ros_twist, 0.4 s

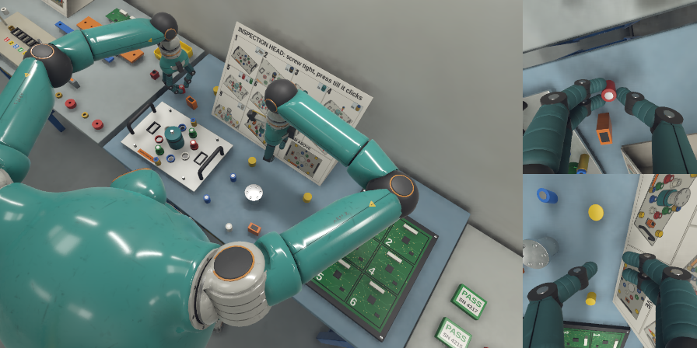R 412 -203 100, 0 0 -100, 99 -15 0, 30, tips 0 -24 145, 12 23 147, -12 23 147. L 592 163 32, 0 0 -100, 79 -61 0, 11, tips 0 16 145, 12 -12 147, -12 -12 147. Base. Camera -37 -281 897, 42 10 -90, 29 -96 2

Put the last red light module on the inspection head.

right_twist: {linear: {x: 0.000, y: 0.000, z: 0.000}, angular: {x: 0.00, y: 0.00, z: 0.00}}
right_gripper: {position: 0.029}
right_thumb: {thumb_x: 0.000, thumb_y: 0.000, thumb_z: 0.000}
right_index: {index_x: 0.000, index_y: 0.000, index_z: 0.000}
right_middle: {middle_x: 0.000, middle_y: 0.000, middle_z: 0.000}
left_twist: {linear: {x: -0.135, y: -0.008, z: 0.109}, angular: {x: 0.00, y: -0.01, z: 0.07}}
left_gripper: {position: 0.000}
left_thumb: {thumb_x: 0.000, thumb_y: -0.048, thumb_z: -0.023}
left_index: {index_x: 0.000, index_y: 0.031, index_z: -0.016}
left_middle: {middle_x: 0.000, middle_y: 0.030, middle_z: -0.015}
cmd_vel: {linear: {x: 0.000, y: 0.000}, angular: {z: 0.000}}
